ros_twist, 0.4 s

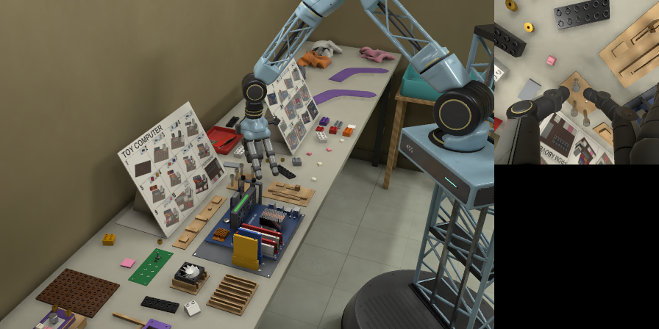R 560 -410 64, 0 0 -100, -8 100 0, 22, tips 0 -24 176, 30 125 157, 0 21 178, -30 125 157. Camera 1098 1171 1015, -27 -82 -50, -95 30 1

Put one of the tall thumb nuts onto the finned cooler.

twist: {linear: {x: -0.002, y: -0.003, z: -0.020}, angular: {x: 0.00, y: 0.00, z: 0.00}}
gripper: {position: 0.022}
thumb: {thumb_x: 0.000, thumb_y: 0.000, thumb_z: 0.000}
index: {index_x: 0.000, index_y: 0.000, index_z: 0.000}
middle: {middle_x: 0.000, middle_y: 0.000, middle_z: 0.000}
ring: {ring_x: 0.000, ring_y: 0.000, ring_z: 0.000}
